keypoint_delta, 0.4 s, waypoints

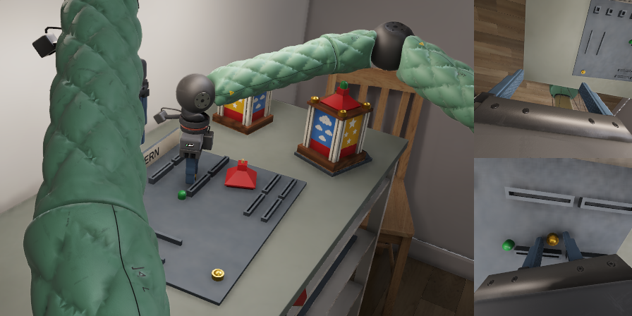R -51 688 1149, 0 100 0, 9 0 100, 39. L -145 370 663, 0 100 0, 52 0 85, 110. Base. Camera 709, 4 48 87, 100 -8 0

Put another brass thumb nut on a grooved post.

R500500500502500522498500478 L500500501500500499500499499 B500500500
